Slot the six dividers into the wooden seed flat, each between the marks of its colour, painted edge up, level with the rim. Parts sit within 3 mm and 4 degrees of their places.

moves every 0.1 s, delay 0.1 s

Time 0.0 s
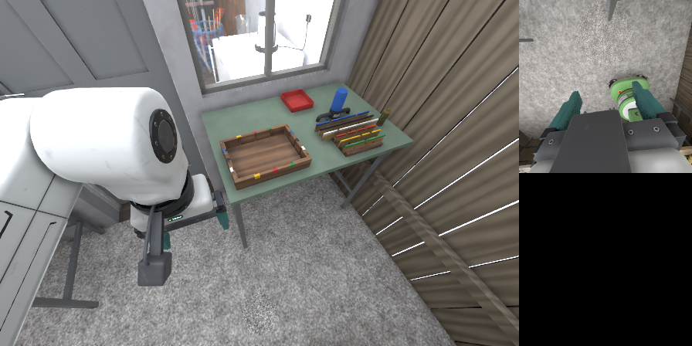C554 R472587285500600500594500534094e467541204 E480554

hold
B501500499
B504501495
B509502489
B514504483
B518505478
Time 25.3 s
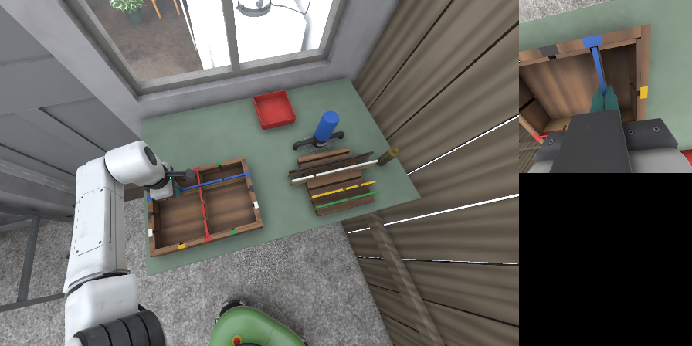C567 R434653300500600500474500596005e459574224 E527567

R500502500500500500517
R500501500
hold
hold
hold
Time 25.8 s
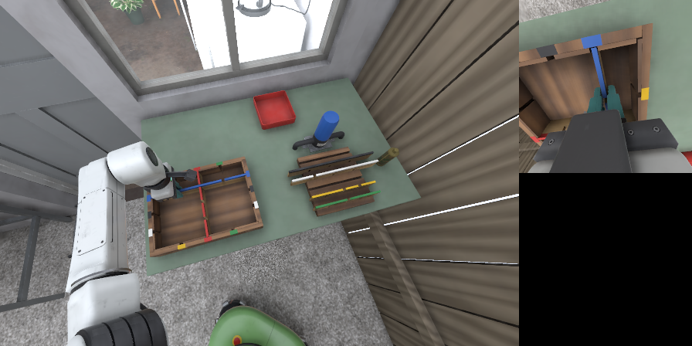C567 R434654300500600500474500596016e459574224 E527567

hold
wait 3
R500495500
R500488500e494494496
R500475500e490489493
R502465499
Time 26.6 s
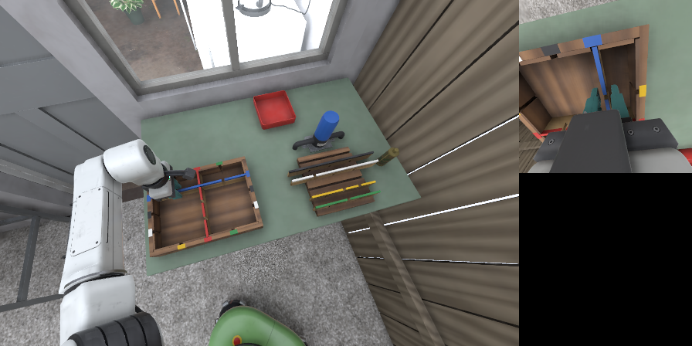C567 R434649300500600500474500596022e457572223 E527567

R509467500
R520477500
R537488501
R551495500e504510493
R560500501500501500500e507512496
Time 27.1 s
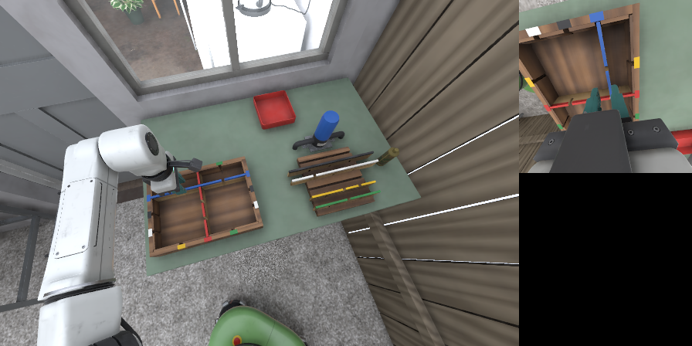C567 R445638301500600500473500596022e455571219 E527567

R563500501e508513500
R565501501e510514504
R565500501e512513508
R564500501e514512512
R564500501e515512515
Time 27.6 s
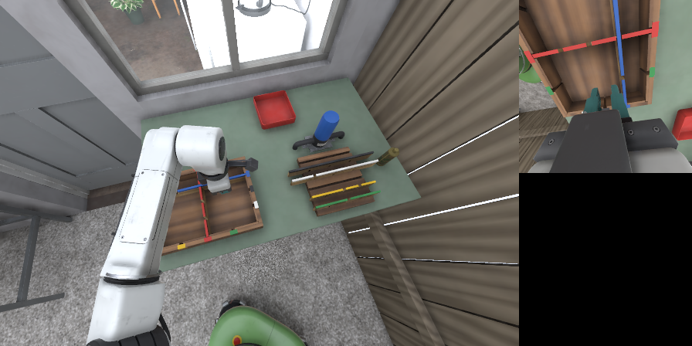C567 R478638301500600500474499597022e459578219 E527567

R564500501e517513518
R564500501e519512520
R565500500e521511522
R565500501e523509525
R564500501
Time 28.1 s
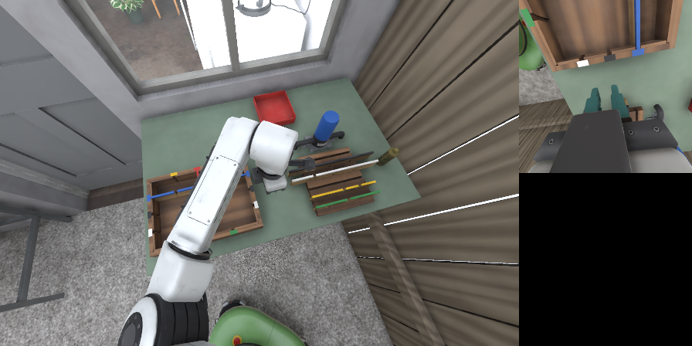C567 R515638302500600500474500597022e471585231 E527567

R564500501
R564500500500501500500e531507528
R564500501e533504530
R564501501e536504529
R563503501500500499500e538504527
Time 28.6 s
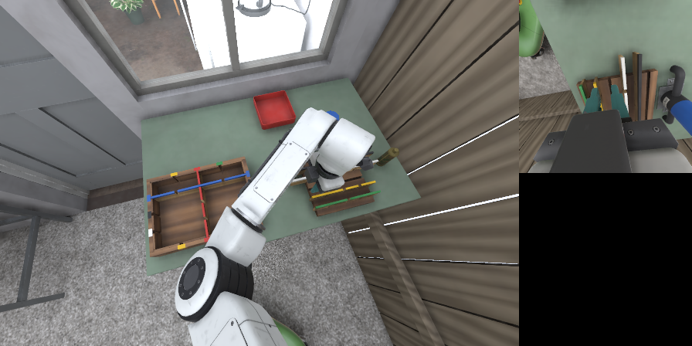C567 R548639302499600500475500597022e488588246 E527567

R556507501e536503522
R547511501e532503517
R531511500
R516508500
hold
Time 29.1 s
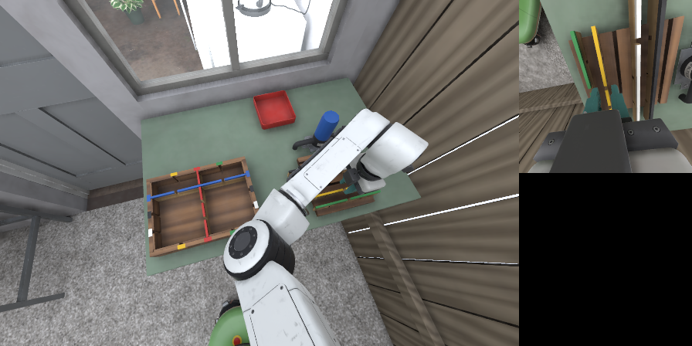C567 R569643303500600500475500597022e502590254 E527567

R501501500
R500500500
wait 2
R500502500
R500505500
R500511500
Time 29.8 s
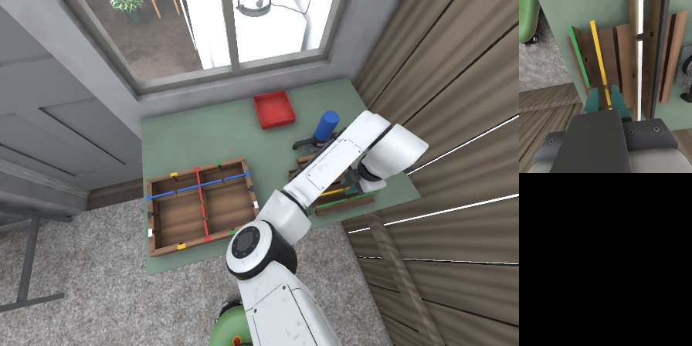C567 R569644303500600500475500597022e502590254 E527567

R500517500500501500500
R500520500
R499520500500500500478
R500515500
R500509500
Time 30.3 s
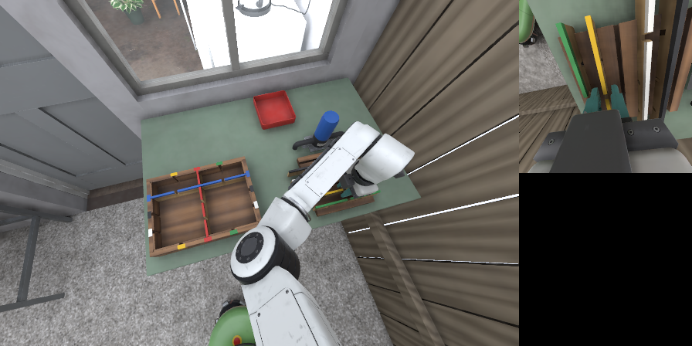C567 R569653303500600500476500597022e503593252 E527567

hold
hold
hold
hold
hold
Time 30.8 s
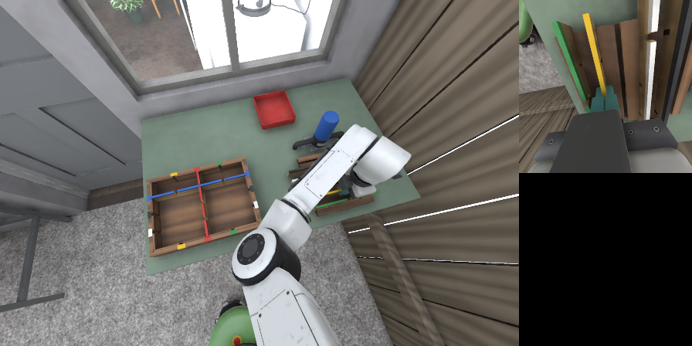C567 R569654303500600500476500597005e504593251 E527567

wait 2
R500494500e498496504
R500486500e496494505
R499472500e495491508
R499460500e494488510
R497460500500501500500e493487510
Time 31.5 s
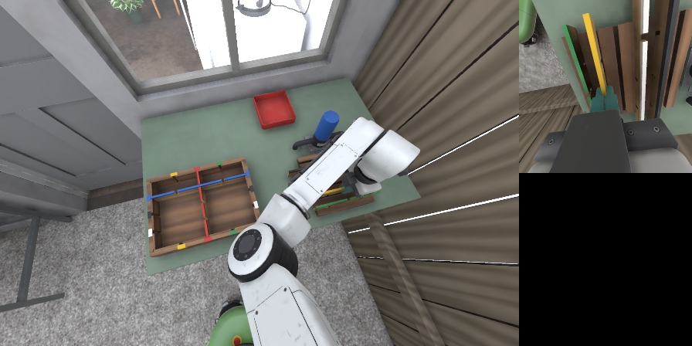C567 R569644303500600500476500597005e502590254 E527567

R491468499500504500500
R476483497500509500500
R460493495499515500500
R445499494499519500500e458493478
R437500493500521500500e452489473
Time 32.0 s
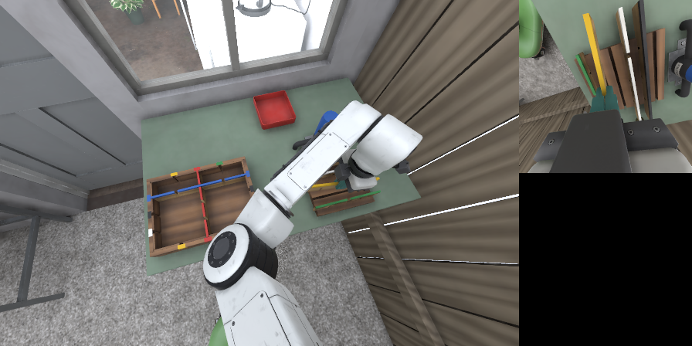C567 R554635301500600500495500600005e489586250 E527567

R432500492500522500500e452487469
R432500492500523501500e455486468
R432500492500523501500e459483468
R433500492500522500500e462481467
R432499492499522500500
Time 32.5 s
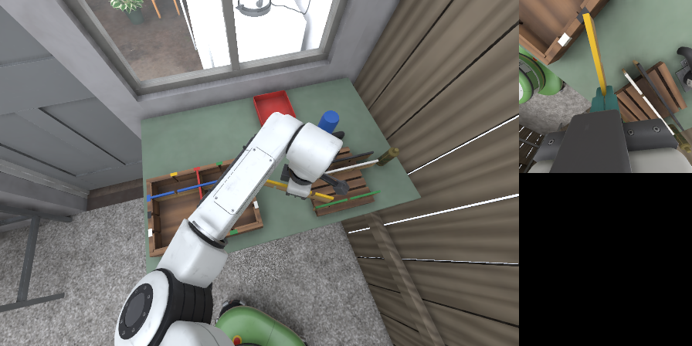C567 R519635297500600501535499594005e466578232 E527567

R432500492499522500500
R433500492500523500500
R433500493500523500500e476478471
R432499493500522501500e479478474
R432499493500522501500e482479476
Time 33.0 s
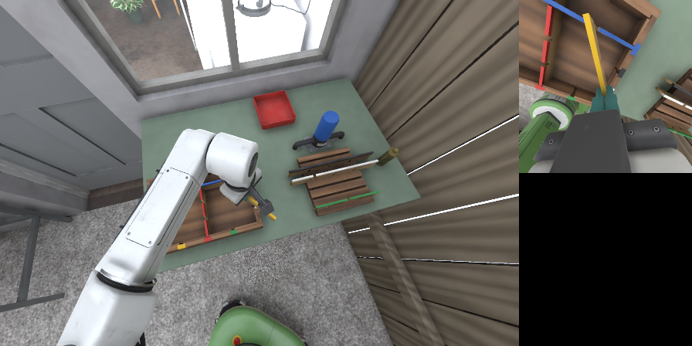C567 R487635293500600500566500575005e454570219 E527567

R433500492500523500500e486483478
R432500492500523500500e488483481
R433500493501522500500e491486485
R436499493501522501500e493487490
R447500494500519501500e495490495
